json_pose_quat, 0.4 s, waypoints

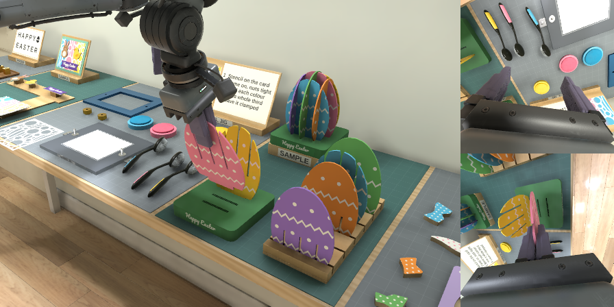R 243 5 180, 30 17 -94, -81 -47 -35, 6. L 254 299 204, 0 0 -100, 0 100 0, 94. Base. Camera 14 -620 491, 36 81 -46, 92 -39 1
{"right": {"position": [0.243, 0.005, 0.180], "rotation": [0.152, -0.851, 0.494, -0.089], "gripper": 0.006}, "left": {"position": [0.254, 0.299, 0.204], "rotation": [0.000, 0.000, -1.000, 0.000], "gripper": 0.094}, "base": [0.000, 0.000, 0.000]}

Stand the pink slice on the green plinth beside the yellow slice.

{"right": {"position": [0.243, 0.003, 0.166], "rotation": [0.154, -0.851, 0.494, -0.089], "gripper": 0.000}}
